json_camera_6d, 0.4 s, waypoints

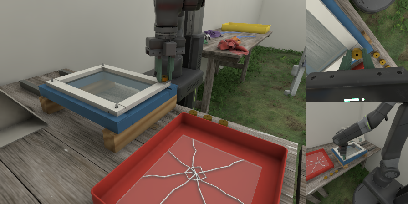R 36 -82 623, -1 89 46, 95 -14 28, 25. Base. Camera 336, 1 -89 -46
{"arm": {"position": [0.036, -0.082, 0.623], "rotation": [-0.314, -0.441, 0.841, 0.950, -0.139, 0.281], "gripper": 0.025}, "base": [0.000, 0.000, 0.000]}

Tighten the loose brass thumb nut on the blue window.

{"arm": {"position": [0.036, -0.082, 0.623], "rotation": [-0.347, -0.438, 0.829, 0.938, -0.154, 0.311], "gripper": 0.040}, "base": [0.000, 0.000, 0.000]}
